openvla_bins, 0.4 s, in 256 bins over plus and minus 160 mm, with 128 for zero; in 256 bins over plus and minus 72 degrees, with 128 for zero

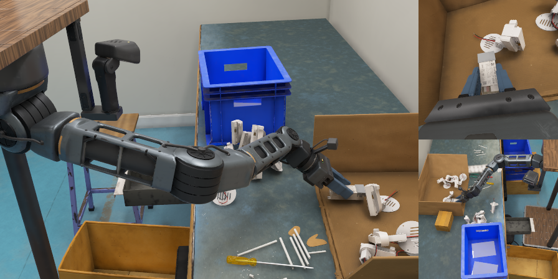R 373 134 1286, 80 56 22, -10 48 -87, 35. Camera 881, -5 -88 -48

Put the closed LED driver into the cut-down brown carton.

128 130 129 128 128 128 79
